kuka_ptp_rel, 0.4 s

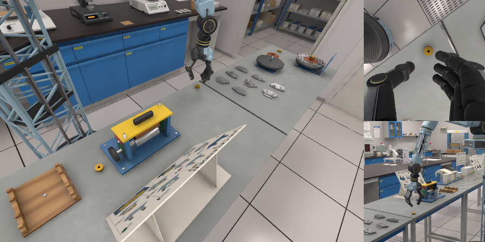R joints -33 73 -5 88 11 19 3, 658 335 92, 2 -2 -100, 95 33 1, 42, tips 0 -34 176, 30 32 179, 0 32 179, -30 32 178. Torso joints 885. Camera 700 -562 626, -8 70 -71, 97 20 9

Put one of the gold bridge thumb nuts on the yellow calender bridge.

PTP_REL {A1 0.01, A2 2.84, A3 0.81, A4 -4.25, A5 -1.03, A6 1.75, A7 -1.33}
GRIP(42.5)
